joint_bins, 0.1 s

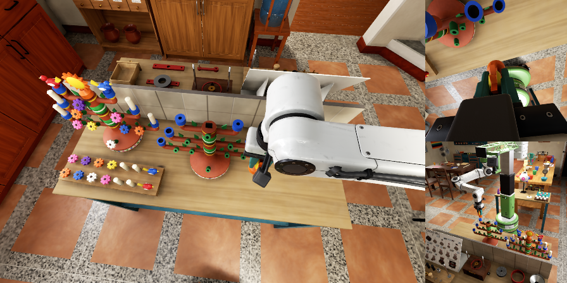R joints 34 82 -106 132 75 -84 91, 692 162 284, -3 -1 -100, 14 -99 0, 20. Torso joints 599. Base. Head 20 63. Camera 502 217 720, 43 16 -89, 35 -94 0

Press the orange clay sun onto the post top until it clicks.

124 132 132 126 134 127 116 26 128 128 128 128 128 128
